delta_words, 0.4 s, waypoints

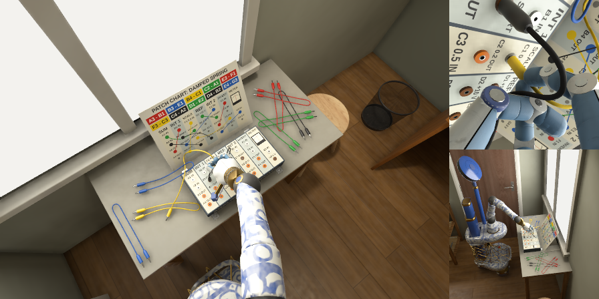R -23 908 309, -36 77 52, -45 -63 63, 14, tips 0 28 102, 6 5 142, -7 4 142. Base. Camera 995, 1 93 37, 100 -1 0

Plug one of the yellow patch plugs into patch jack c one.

R left 1 down 14 near 1 tipnear 1 open 10t500500500i479489484m521490484 B500500500
